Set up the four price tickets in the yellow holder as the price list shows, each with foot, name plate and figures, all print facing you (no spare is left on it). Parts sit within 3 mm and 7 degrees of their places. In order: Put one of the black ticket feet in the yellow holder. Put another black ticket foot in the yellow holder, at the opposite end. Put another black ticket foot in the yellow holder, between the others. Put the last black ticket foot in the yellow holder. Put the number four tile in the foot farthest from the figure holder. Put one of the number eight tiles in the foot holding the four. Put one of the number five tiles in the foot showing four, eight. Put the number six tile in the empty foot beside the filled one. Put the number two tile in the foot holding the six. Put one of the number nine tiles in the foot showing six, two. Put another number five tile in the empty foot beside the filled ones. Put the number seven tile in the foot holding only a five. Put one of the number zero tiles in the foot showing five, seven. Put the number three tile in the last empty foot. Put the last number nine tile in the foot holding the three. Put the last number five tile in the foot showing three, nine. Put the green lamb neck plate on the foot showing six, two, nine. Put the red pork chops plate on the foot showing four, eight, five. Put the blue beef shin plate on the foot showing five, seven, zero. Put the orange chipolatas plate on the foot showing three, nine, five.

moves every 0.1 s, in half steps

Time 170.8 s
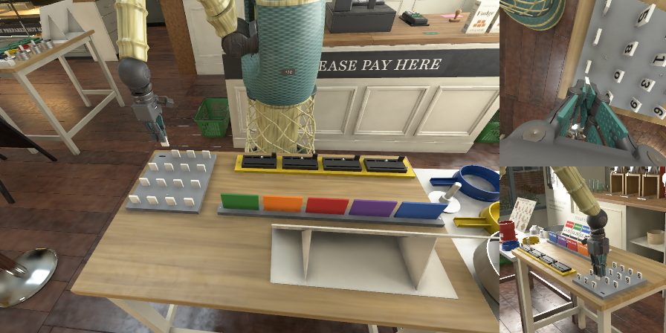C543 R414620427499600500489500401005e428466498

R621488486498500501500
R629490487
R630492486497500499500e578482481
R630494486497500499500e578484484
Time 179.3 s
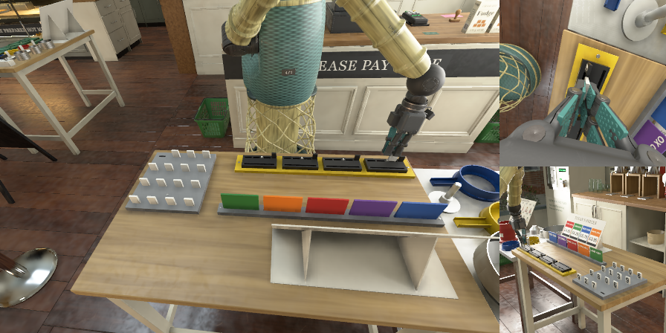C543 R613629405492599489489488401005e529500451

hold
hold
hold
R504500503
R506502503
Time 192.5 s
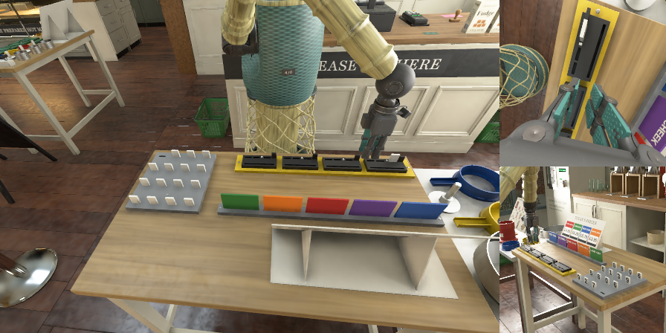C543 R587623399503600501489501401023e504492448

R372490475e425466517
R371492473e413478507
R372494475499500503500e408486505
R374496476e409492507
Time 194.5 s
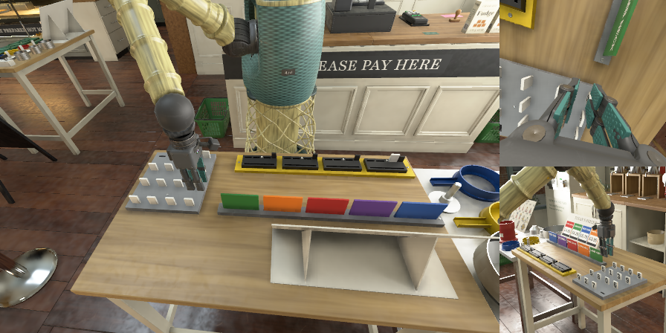C543 R451622372501600500489500401023e414499465

R437512488e475518504
R466514491
R487514498
R499508498
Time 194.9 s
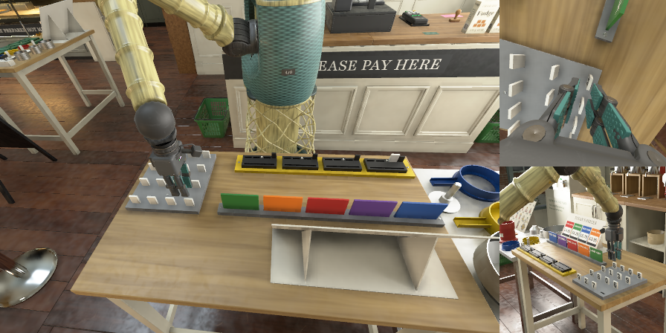C543 R442625370500600500489500401023e410502465

hold
hold
R501500502
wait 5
R503500501
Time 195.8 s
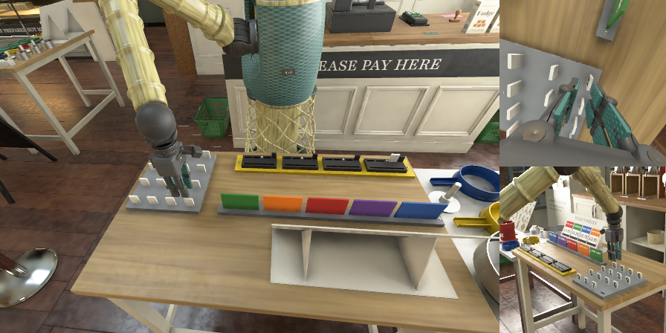C543 R442626370500600500489500401023e410502465

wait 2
R502498499
hold
R501502497
R500510491
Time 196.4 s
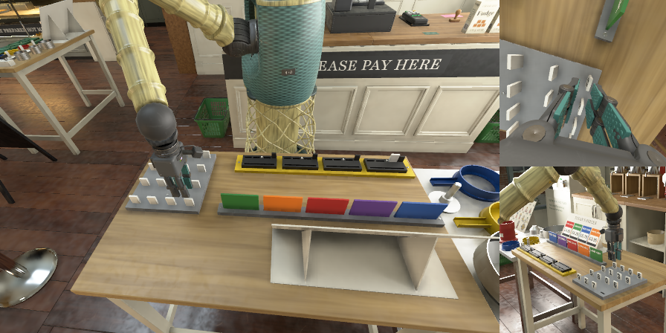C543 R442626370500600500489500401023e411502465

R500520487
R502532490
R502536495e499520485
R500532500
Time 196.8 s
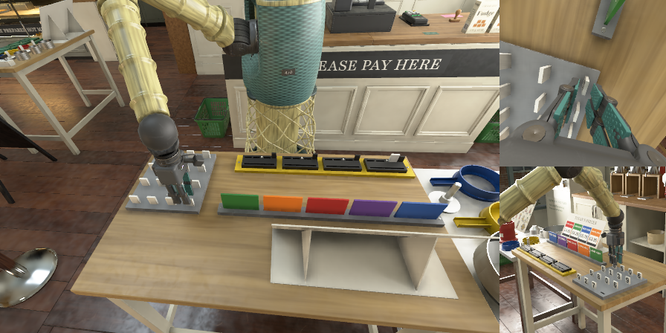C543 R442632368500600500489500401023e411506461

R500522500
R500512500
R503506501
hold
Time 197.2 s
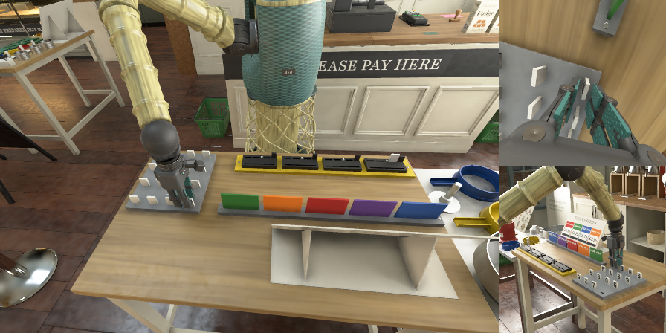C543 R442636367500600500489500401023e412507459

hold
R500500500500500500477
hold
hold
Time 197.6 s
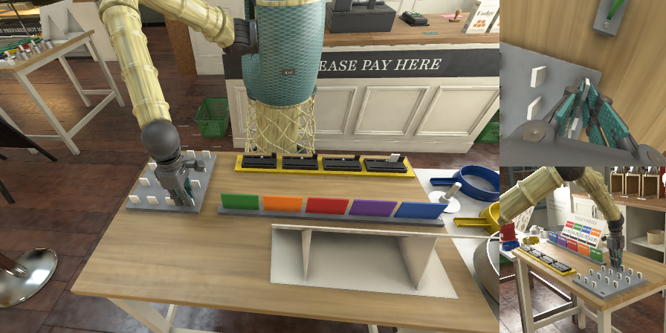C543 R442636367500600500489500401005e412507459

hold
hold
hold
R503488501
R503472501
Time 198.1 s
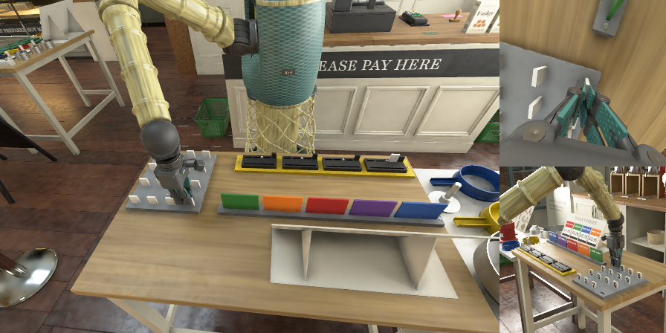C543 R442634367500600500489500401005e412507460

R500452500e494482519
R504440503e494478523
R525444505e508470519
R552456513e523466510
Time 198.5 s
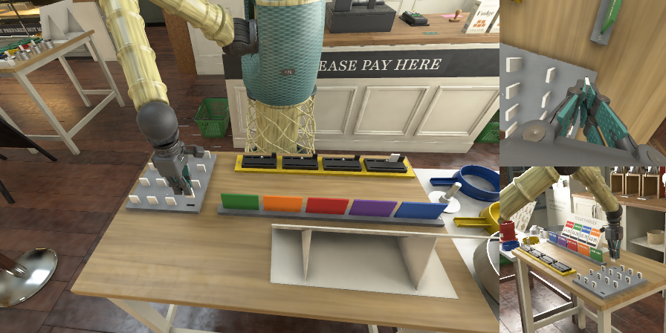C543 R445623368500600500489500401005e412502464

R587468520499500503500e543462500
R613476526497500504500e560458493
R624482530e570458491
R628488532498500501500e572462487
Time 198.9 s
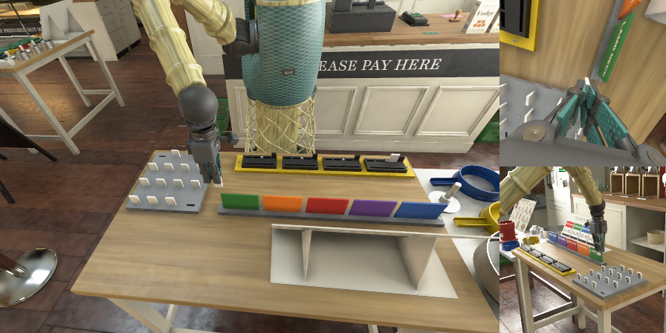C543 R469618374498600498489498401005e424493463

R628492532498500501500e576466485
R629494530e580468485
R629496530497500499500e585472485
R629498531e588474488
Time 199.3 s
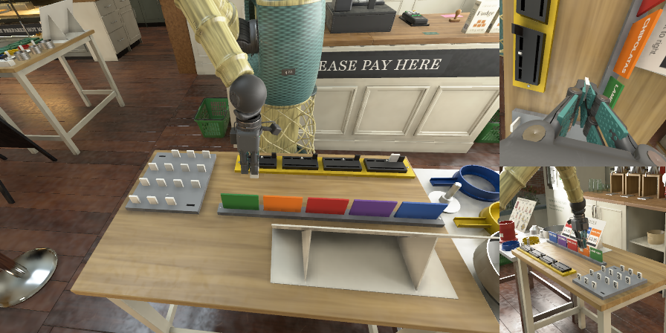C543 R497617381497600496489496401005e442486460

R628498532498500501500e591478488
R629498530496500502500e593482487
R629500530e596486490
R628502532498500501500e597490492
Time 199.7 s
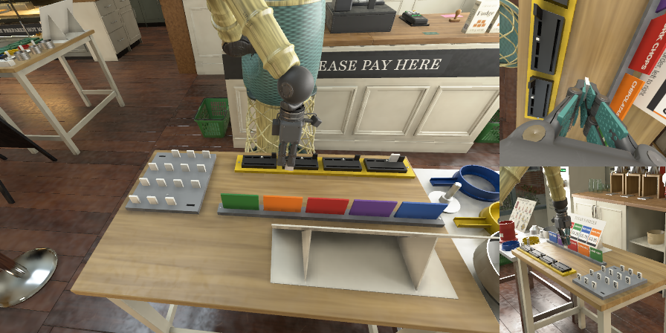C543 R525617388495600494489494401005e463481457

R628502532e598494494
R629504530498498501500e599496495
R629506530496500500500e601500499
R629506530496500500500e602504501
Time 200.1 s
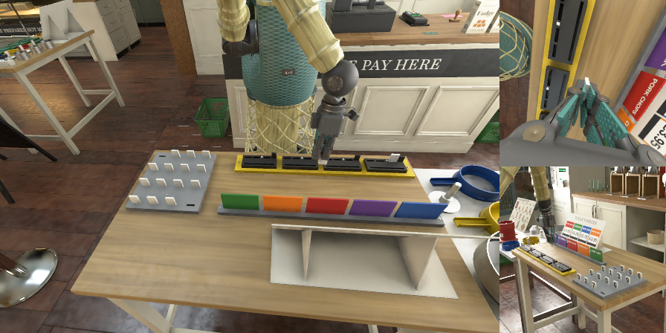C543 R552618394494599492489491401005e486480457

R627506531e601508503
R627508531498500501500e602512505
R627512531e601518508
R627514531496500502500e599522509
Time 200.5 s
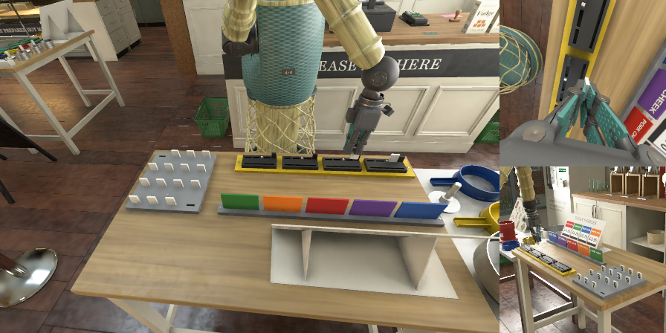C543 R580620401492599491489490401005e509483458

R617516529e591524509
R603518525e572530500
R583522520497498499500e547534487
R559526514e523538475
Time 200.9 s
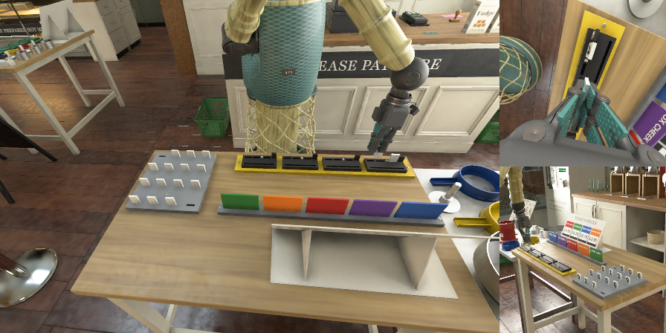C543 R601625406491599489490488401005e525490458

R531524508e509528477
R511518503e504516486
R502510499e502506495
Re502504499
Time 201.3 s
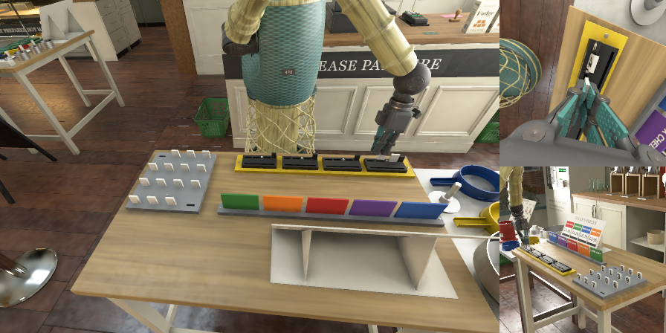C543 R603628407492599489490488401005e527494454

hold
hold
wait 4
R498500501
hold
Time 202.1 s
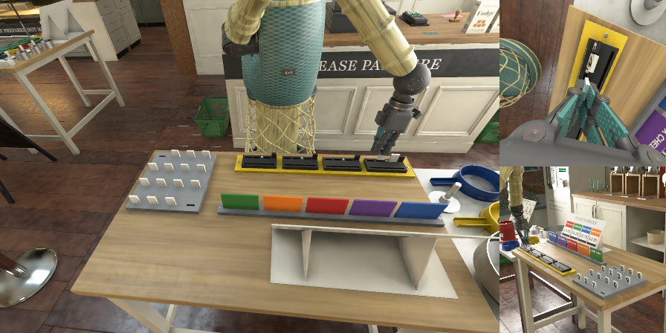C543 R603628407492599489490488401005e527494455

R498500501
hold
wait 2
R500502500500502500500
R502506499
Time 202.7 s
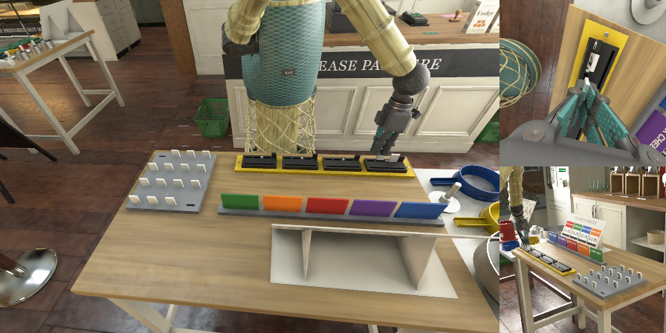C543 R603628407492599489489488401005e527494455

R502510499
R500512500
R500510500e500508491
R500500500
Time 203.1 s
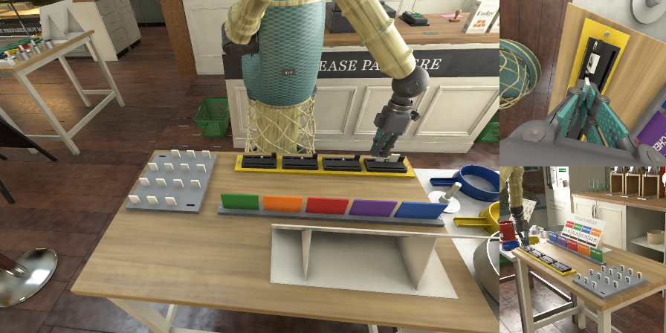C543 R603630407492599488489488401005e527495454

Re505500504
hold
hold
hold
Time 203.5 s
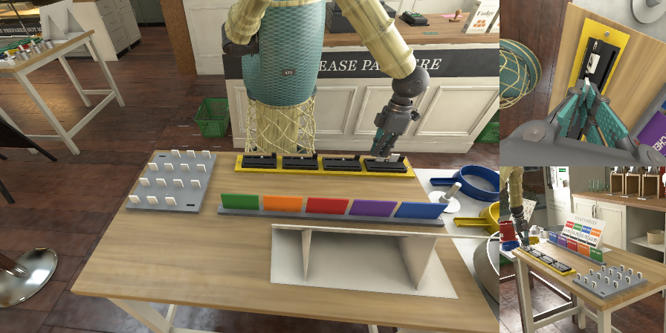C543 R603630407492599489489488401005e528495455

hold
R507502505e502504495
R514504509e496510488
R508506503509500495500
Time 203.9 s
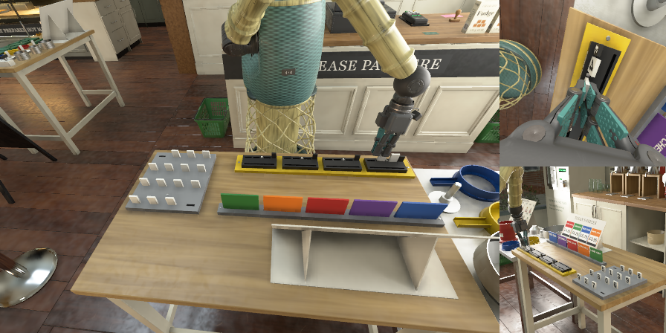C543 R605630407492599489489488401005e527496454

R498506496517500489500
R492506493518500486500
R493506495511500490500
R496502497506500495500
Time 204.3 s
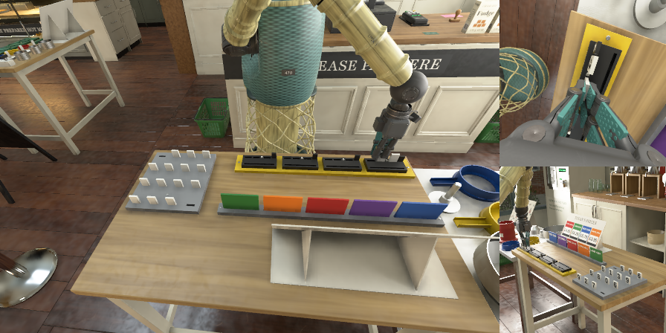C543 R603631406500600499488499401005e518500446

hold
hold
hold
R500504500
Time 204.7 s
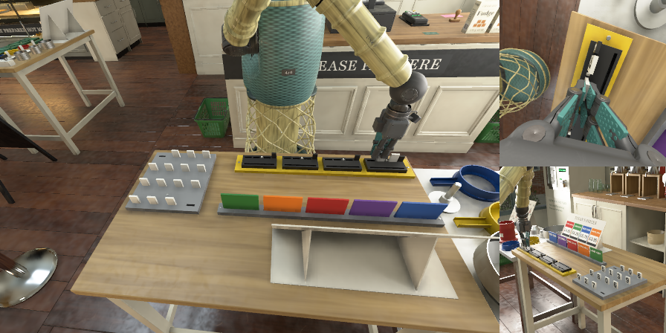C543 R603631406500600500488500401005e516501445

R500510500
R500512500
R500510500500500500514
R501506502
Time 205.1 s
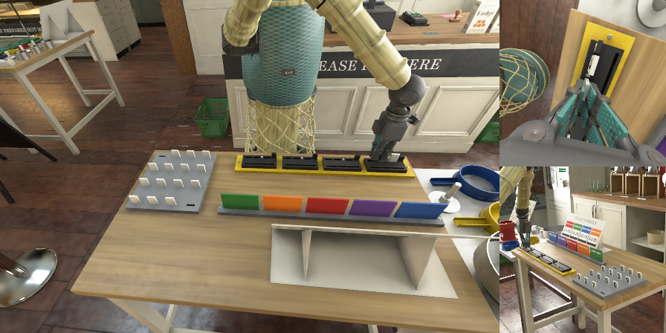C543 R603634406500600500488500401015e517502444

hold
hold
hold
hold
R500486500
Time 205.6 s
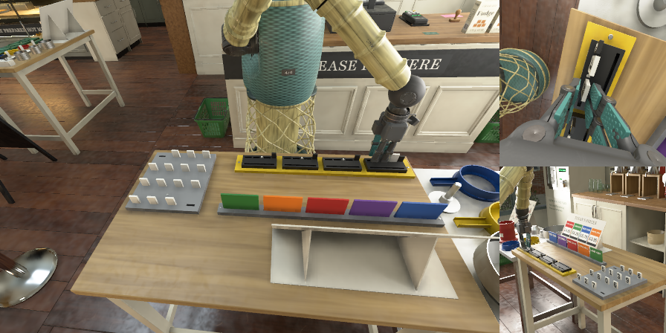C543 R603634406500600500488500401020e518502444

R497470499500500500503e488486507
R487456498e477478508
R473454496e464474510
R438464494e457460518
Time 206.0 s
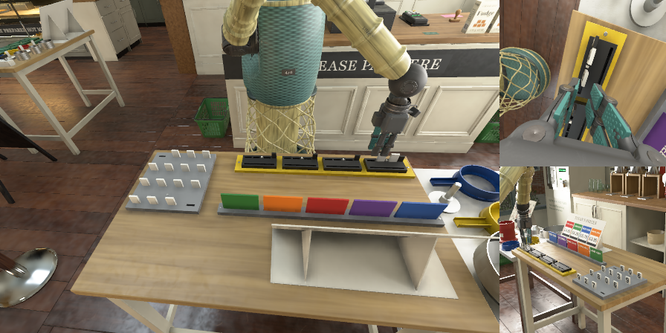C543 R599625406500600500489500401023e513498446

R405476491e452448530
R383482487e450442538
R374486487e450446538
R371490486e442454532
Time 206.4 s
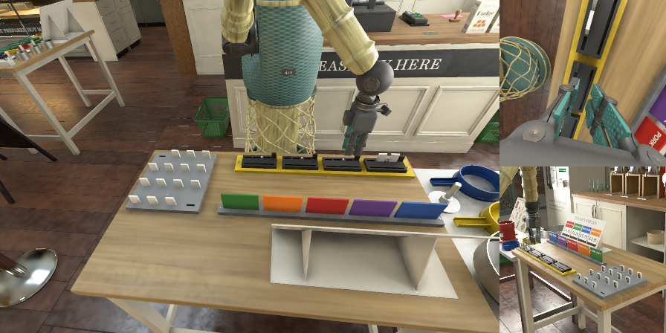C543 R574622403501600500489500401023e502486453

R370490485e427466520
R368492486e413478512
R369494487e408484510
R371496486e407490513
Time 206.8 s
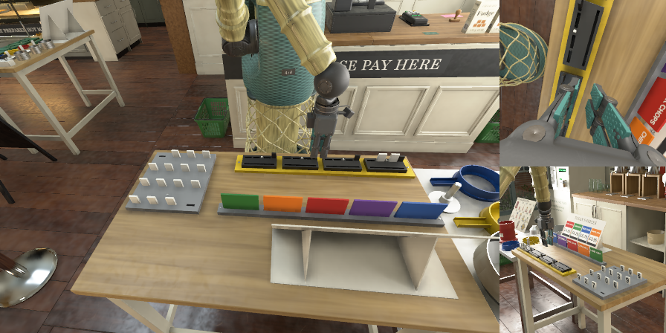C543 R545620400501600500489500401023e483480457

R373496486499500503500e408492514
R371496486e409496516
R371496486e408498519
R371498486e409502521
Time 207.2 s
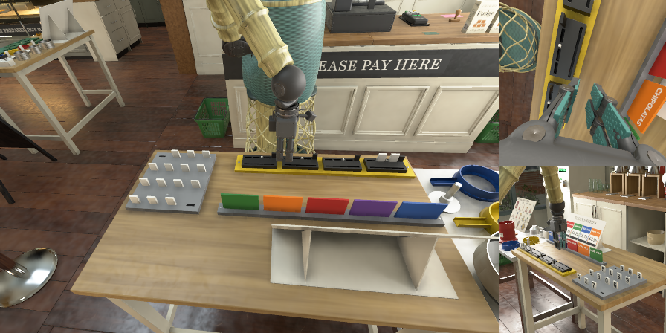C543 R518620397501600500489500401023e462479461

R370498485e409504521
R370500485e411508524
R371500486e414510525
R371502486e415514527
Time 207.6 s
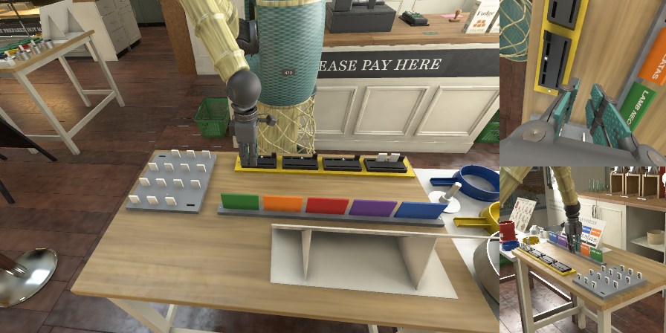C543 R489620394501600500489500401023e442481466

R373502486e417516528
R373504486e422520527
R373504486e425522528
R382506485e433524526
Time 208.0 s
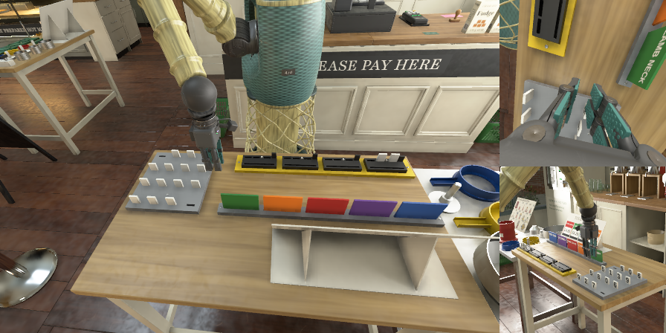C543 R462621391501600500489500401023e423485472

R394508488e443524521
R413510489e456520514
R437514492e470518507
R464516496
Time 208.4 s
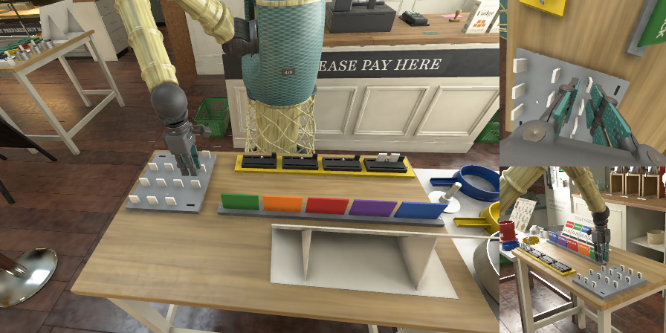C543 R445624389500600500489500401023e412490476

R486514498
R497508499
hold
hold
hold
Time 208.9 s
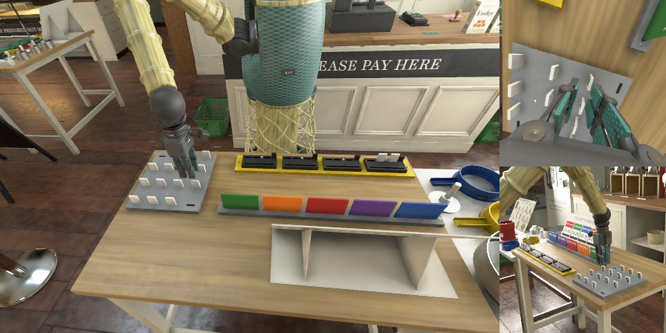C543 R444626389500600500489500401023e412491475

R501506493
R499514485
R499528485
R500538491e500522475
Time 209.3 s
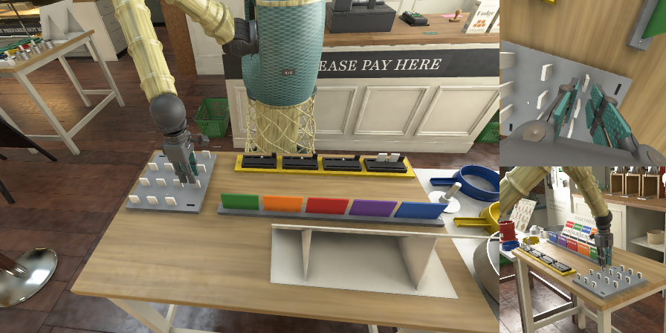C543 R444630386500600500489500401023e413493472

R501538497
R500530500
R501518502
R501510502
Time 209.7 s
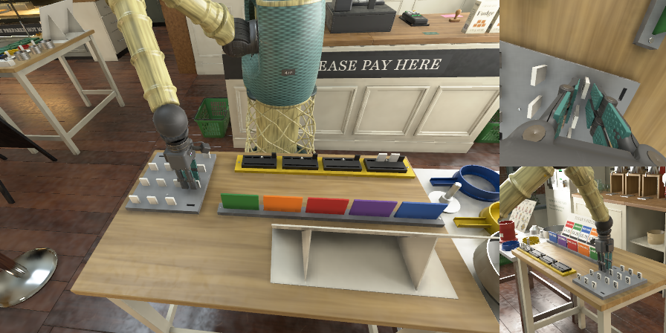C543 R444636386500600500489500401023e413496468

hold
hold
R502500499500500500477
hold
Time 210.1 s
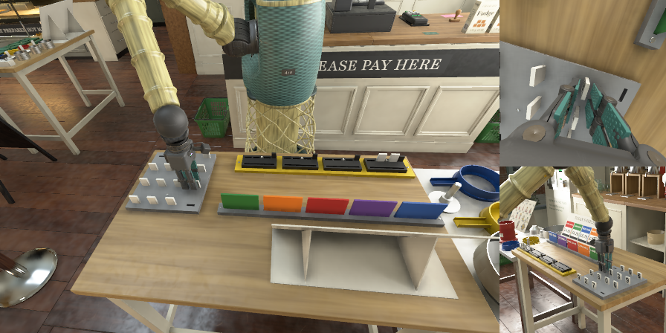C543 R444636386500600500489500401015e413496468

hold
hold
R501500502
hold
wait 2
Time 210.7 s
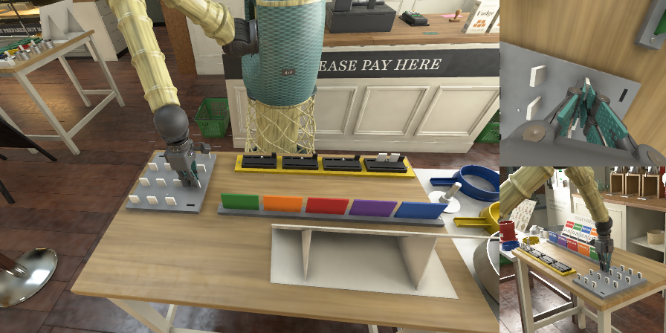C543 R444636386500600500489500401005e413496468

R500488500
R500474500
R501454502e492484524
R505440502e493478531
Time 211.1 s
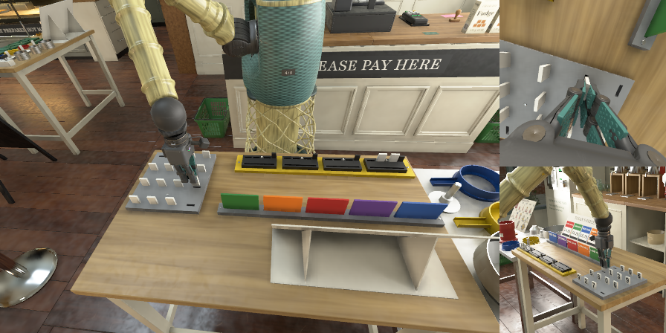C543 R444629386500600499489499401005e412494471

R522438502e507472526
R546446505e524468515
R582458509499500503500e546464501
R609466515e565460491
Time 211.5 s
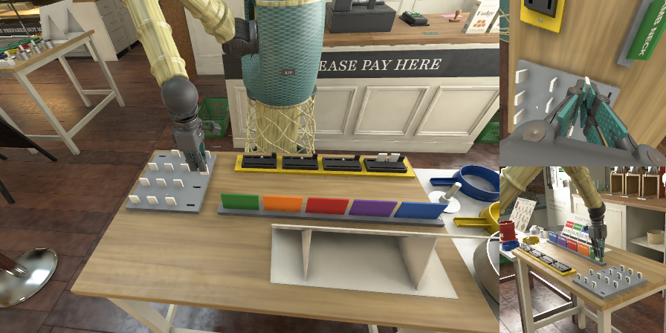C543 R456619388499600499488499401005e417487474

R623476519499500503500e578460484
R625482518496500502500e581466482
R626488517e584470483
R626490517497500499500e586474482
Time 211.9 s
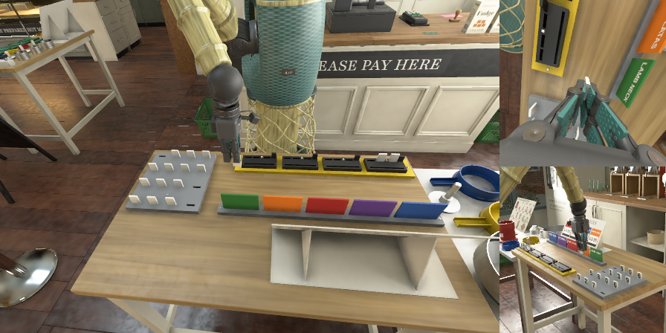C543 R483615392497600497488497401005e436479471

R626490517498500501500e588478483
R626492517498500501500e593480483
R626496517498500501500e595484484
R629498518496500500500e594488485
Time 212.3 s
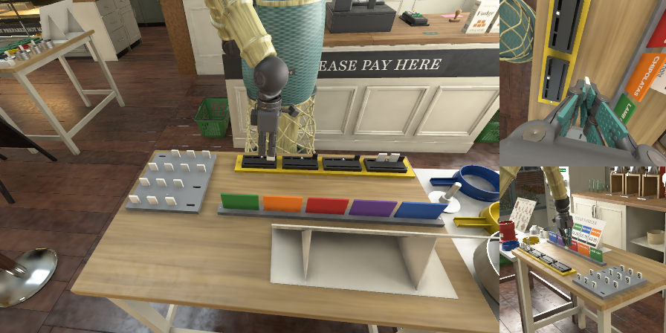C543 R510614396495600495488495401005e457474467

R629500518e595492488
R626500517498500501500e598494489
R626500517498500501500e597498492
R626502517497500499500e597502495
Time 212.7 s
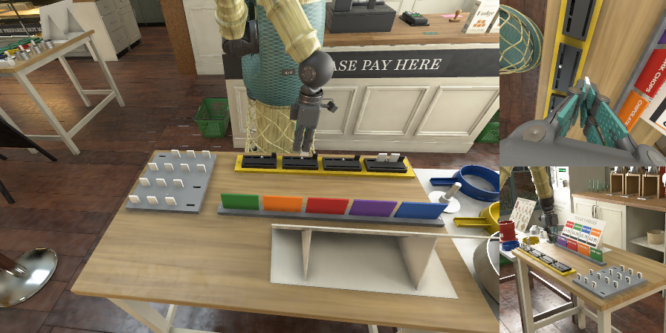C543 R538614400494600493488493401005e479473465

R626504517496498500500e597506496
R626504517e598510498
R626506517496500502500e599514500
R626510517e598520501
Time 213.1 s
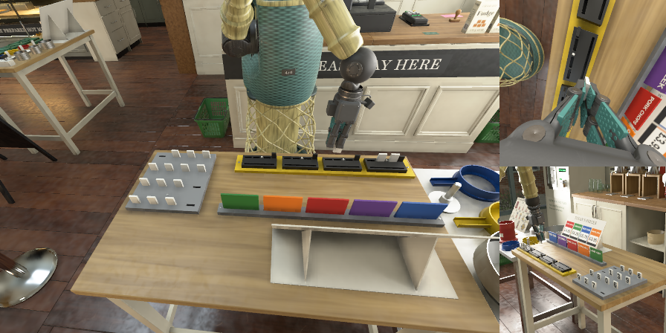C543 R565615404492599491489490401005e501475465

R625514518498500501500e598524501
R621516516497500499500e594526503
R607522514496500500500e570534491
R586528514e535544468
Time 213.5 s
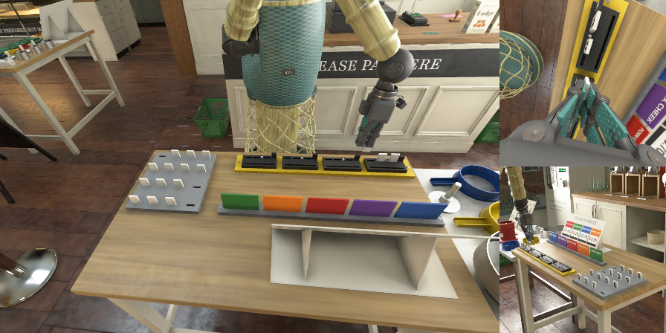C543 R590619407491599489489488401005e520481464

R549538508e517540464
R519546501e509534466
R505538502e503524476
R500524500e503514489
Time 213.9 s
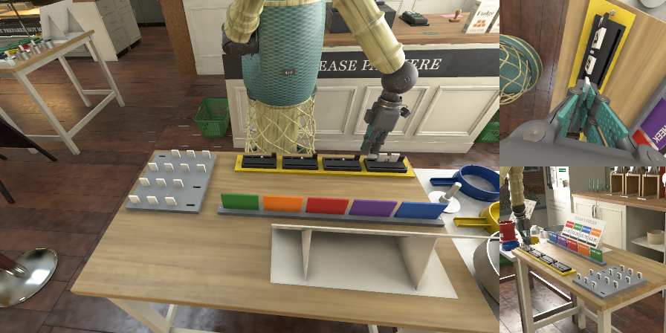C543 R595628408492599489489488401005e523489458

R499510498e503506496
R500504500e502502499
hold
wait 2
R501500502
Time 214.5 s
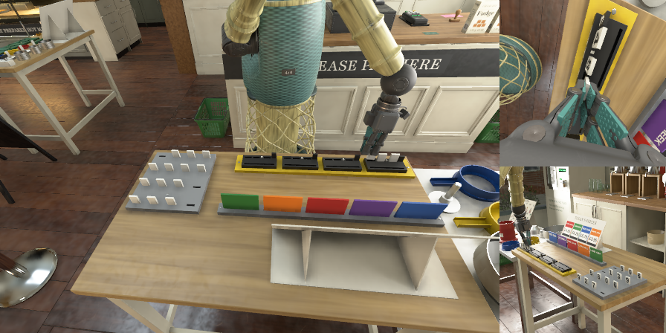C543 R595629408492599489489488401005e524490457

R504504503
R505508502
R505510502
R503510501
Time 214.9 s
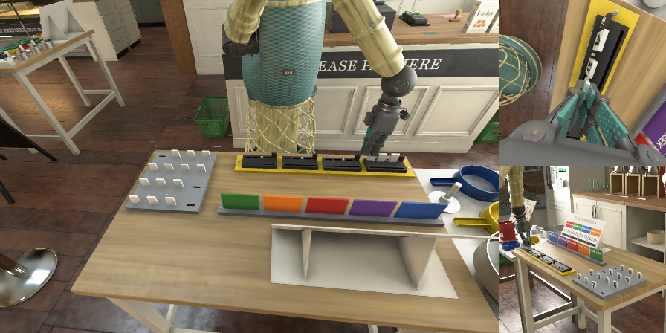C543 R596630408492599489489488401005e525490457

R500510500
R498510501
R500500500
hold
